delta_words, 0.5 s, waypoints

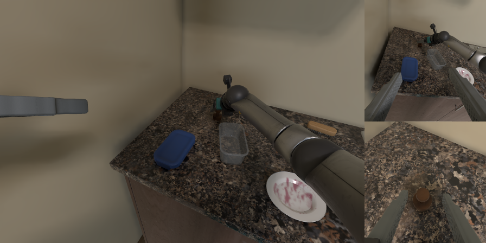R 158 432 638, -1 69 72, 100 2 0, 58. L -166 138 207, 56 46 69, 83 -35 -44, 80. Camera 1395, 0 61 79, 100 0 0

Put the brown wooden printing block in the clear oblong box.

R down 4 away 4 tipaway 0 close 10 L right 0
